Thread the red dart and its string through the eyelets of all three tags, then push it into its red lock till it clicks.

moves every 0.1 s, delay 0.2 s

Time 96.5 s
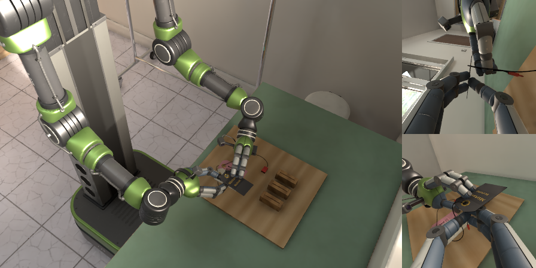C551 R518739398592533523523504403000t500495646i512504647m488504647e406702421 L527733400475485404493599486000t500506645i512493646m488493646e476701507

hold
hold
hold
hold
hold
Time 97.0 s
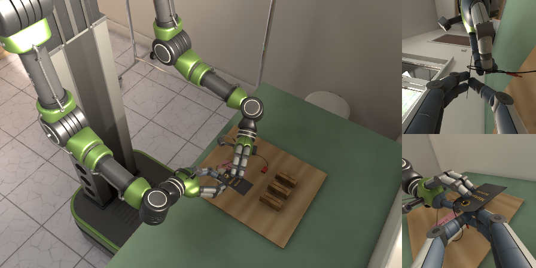C551 R518739398592533523523504403000t500496645i512502647m488502646e406702421 L527733400475485404493599486000t500506645i512493646m488493646e476701507

R499503501
R499506501
R499507500
hold
hold
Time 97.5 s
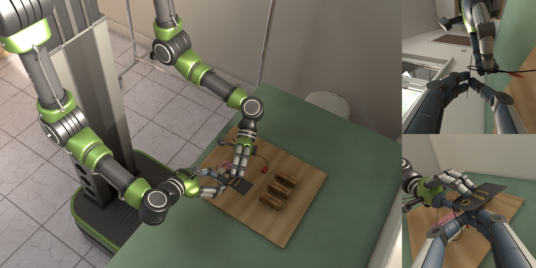C551 R518740398592533523523504403000t500496645i512502647m488502646e406702421 L527733400475485404493599486000t500506645i512493646m488493646e476701507

hold
hold
hold
hold
R498499499 L500498508500501495500
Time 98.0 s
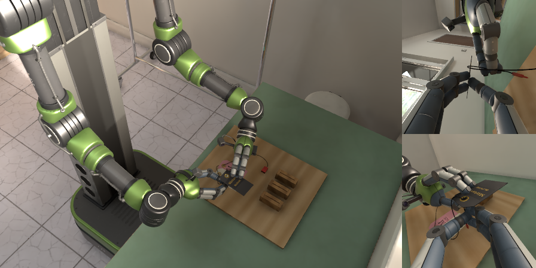C551 R518741398592533523523504403000t500496645i512502647m488502646e407702421 L527733400475485404493599486000t500506645i512493646m488493646e476701507

R497499496 L499497516500502490500
R494499493 L498499522501504484500
R493499491 L495502523502505480500
R492499489 L493507520505506476500
R492500489 L490512516508506473500
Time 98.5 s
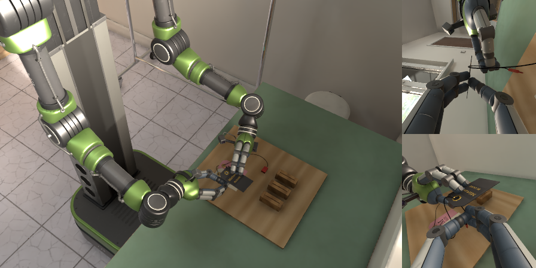C551 R517741396592533523523504403000t500496645i512502647m488502646e407702421 L527733405471488405503599487000t500506645i512493646m488493646e474701509

R492500488 L488516514510506472500
R493500489 L487518513511506472500
R496499490 L487519514515504476500
R501499493 L488519515519501480500
R513499498499499500500 L490518515522497485500
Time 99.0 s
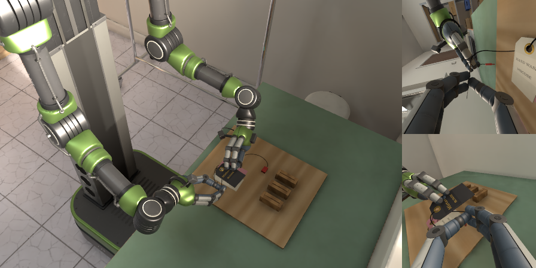C551 R514741392592533523523504403000t500496645i512502647m488502646e407702420 L523739411463511408538593496000t500506645i512493646m488493646e467702514

R524500503498499500500 L493517514522495490500
R533501506 L496515510521492495500
R538501508498499500500 L498513506519491499500t500492497i500507497m500507497
R539501509498499500500 L499508503513492500500t500497499i500502499m500502499
R538502509497499500500 Lt500501500i500499500m500499500
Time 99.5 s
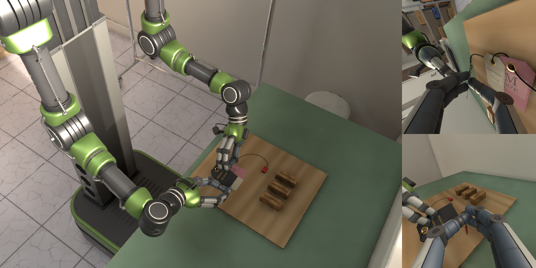C551 R520742391591533524524503403000t500496645i512502647m488502646e411701417 L520746416470540413552583520000t500506645i512493646m488493646e463702517

R533506508 L500501501503498500500t500502500i500498500m500498500
R525510507498500501500 Lt500503500i500497500m500497500
R512513504496500503500 L501499503t500504500i500496500m500496500
R499513501492501506500 L503499505t500507500i500494500m500493501
R488513498488501510500 L507499509m500496501
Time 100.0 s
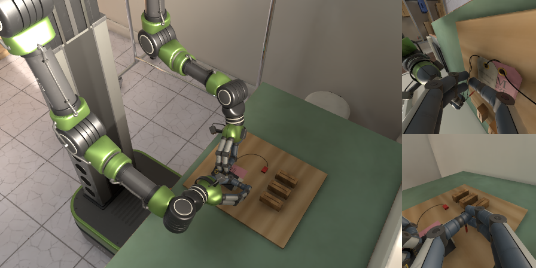C551 R535744394591534524525500403000t500496645i512502647m488502646e421699411 L521749417476550417550580533002t500509645i512491646m488491646e463702518

R481511497486501513500 L510498512m500497501
R478512497483499516500 L511495512
R478513497482498518500 L512491512500501499500t500504500i500496500m500496500
R481512497482498518500 L515485512499504495500t500512500i500488500m500488500
R485511497485498516500i500489495m500491496 L519480514497508489500t500520500i500480500m500480500
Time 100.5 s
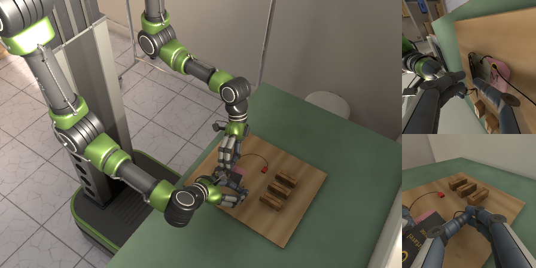C551 R530750393584551516526488404000t500496645i512502647m488502646e417700415 L524748420476550417550580533013t500516646i512485646m488486647e463702517

R490507497490499511500t500507496i500495496m500496497 L523479514495514480500t500525500i500474500m500474500
R494504499t500496499i500505499m500506500 L524481512495520471500t500528500i500472500m500472500
Rt500489500i500512499m500512500 L524488509496523464500t500521500i500478500m500478500
Rt500487501i500513500m500513501 L523495506498523460500
R497497500t500488501i500513500m500509500 L521505502500522458500
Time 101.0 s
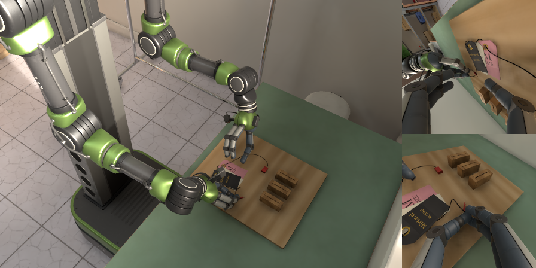C551 R525754392574566509531478407000t500496645i512503646m488503646e416701416 L531742425474551418567571523064t500541646i512460647m488460647e463702517

R495494500t500495501i500506501m500504501 L518512500502520458500
R492489500t500499500i500501500m500501500 L513515498503515464500
R490486500500501501500t500501500 L509514498503511472500
R494482502503509510500i500499500 L505509498502506482500
R500481504506519520500 L502505499
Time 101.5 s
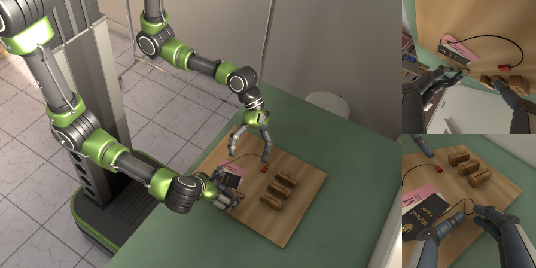C551 R524752392574567508531477408015t500483646i512516646m488515647e414701417 L540744426483564425598521496090t500554646i512447647m488447647e461701518

R508482506510528529500
R512484507511534533500
R514488508512538534500
R514493508512540534500
R514499508513541533500
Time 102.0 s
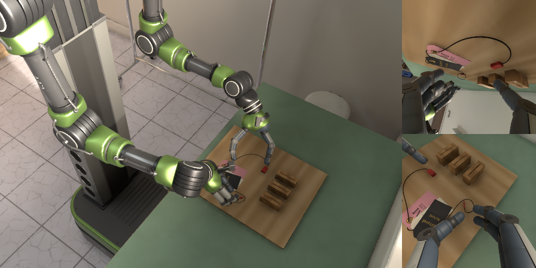C551 R525746393551586497506493400015t500483645i512515646m488515647e421700415 L541746425487567427599510492090t500554646i512447647m488447647e461701518

R513503508513541532500
R511505507511536527500
R509505506509529521500
R505503503505519513500
R502501502503510506500
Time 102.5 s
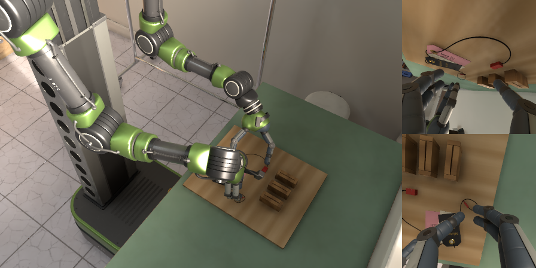C551 R529747396508600497455501410014t500483645i512515646m488515647e437695411 L541746425487567427599510492090t500554646i512447647m488447647e461701518

hold
hold
hold
hold
hold
